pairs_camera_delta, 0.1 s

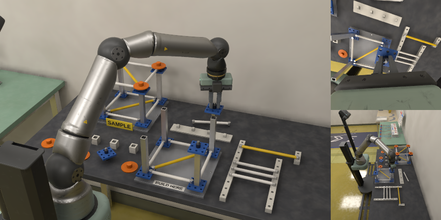R 181 -20 1480, 2 84 54, 100 -2 0, 15. Base. Camera 1032, -2 -84 -54

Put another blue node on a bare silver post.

position x=+0 y=+4 z=+1 rotation rx=+0.0 ry=-0.4 rz=-0.3 grip=-15 | base forward=+0 left=+0 turn_left=+0.0
